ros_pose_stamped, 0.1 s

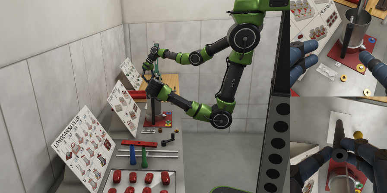R 792 -305 1018, 1 0 -100, -82 -57 -1, 11, tips 0 -15 145, 12 11 147, -12 13 146. L 542 123 1081, 61 -61 -51, -71 -70 0, 57, tips 0 38 146, 12 -36 147, -12 -37 146. Base. Camera -4 1304 1567, 43 -83 -36, -90 -44 -5
right_pose: {position: {x: 0.7921, y: -0.3050, z: 1.0182}, orientation: {x: -0.887, y: 0.461, z: -0.002, w: 0.002}}
right_gripper: {position: 0.0106}
right_thumb: {thumb_x: 0.0000, thumb_y: -0.0153, thumb_z: 0.1450}
right_index: {index_x: 0.0115, index_y: 0.0115, index_z: 0.1465}
right_middle: {middle_x: -0.0115, middle_y: 0.0134, middle_z: 0.1463}
left_pose: {position: {x: 0.5416, y: 0.1232, z: 1.0808}, orientation: {x: 0.802, y: -0.334, z: 0.457, w: 0.191}}
left_gripper: {position: 0.0572}
left_thumb: {thumb_x: 0.0000, thumb_y: 0.0377, thumb_z: 0.1457}
left_index: {index_x: 0.0115, index_y: -0.0364, index_z: 0.1467}
left_middle: {middle_x: -0.0115, middle_y: -0.0367, middle_z: 0.1464}
base: {forward: 0.0000, left: 0.0000, turn_left: 0.000}

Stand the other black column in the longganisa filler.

right_pose: {position: {x: 0.7924, y: -0.3050, z: 1.0459}, orientation: {x: -0.887, y: 0.461, z: 0.000, w: 0.001}}
right_gripper: {position: 0.0000}
right_thumb: {thumb_x: 0.0000, thumb_y: -0.0041, thumb_z: 0.1407}
right_index: {index_x: 0.0115, index_y: 0.0023, index_z: 0.1431}
right_middle: {middle_x: -0.0115, middle_y: 0.0056, middle_z: 0.1432}
left_pose: {position: {x: 0.5416, y: 0.1232, z: 1.0807}, orientation: {x: 0.802, y: -0.334, z: 0.457, w: 0.191}}
left_gripper: {position: 0.0575}
left_thumb: {thumb_x: 0.0000, thumb_y: 0.0380, thumb_z: 0.1457}
left_index: {index_x: 0.0115, index_y: -0.0368, index_z: 0.1467}
left_middle: {middle_x: -0.0115, middle_y: -0.0366, middle_z: 0.1468}
base: {forward: 0.0000, left: -0.0001, turn_left: 0.000}
